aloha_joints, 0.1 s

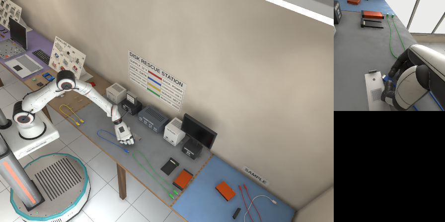R joints 26 47 101 113 -42 -5, 601 -397 3, 36 -14 -92, -40 -92 -2, 1, tips 26 52 151, 25 86 157, 9 62 104, -14 57 93, -30 56 83. Torso joints 564. Base. Camera -82 -1258 1550, 52 44 -73, 72 -69 11
[0.447, 0.817, 1.763, 1.968, -0.731, -0.093, 0.01, 0.026, 0.052, 0.151, 0.025, 0.086, 0.157, 0.009, 0.062, 0.104, -0.014, 0.057, 0.093, -0.030, 0.056, 0.083, 0.564, 0.000, 0.000, 0.000]

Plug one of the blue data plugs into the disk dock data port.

[0.439, 0.838, 1.755, 1.952, -0.749, -0.064, 0.00, 0.024, 0.052, 0.153, 0.026, 0.081, 0.155, 0.009, 0.062, 0.100, -0.014, 0.058, 0.090, -0.030, 0.056, 0.081, 0.563, 0.000, 0.000, 0.000]
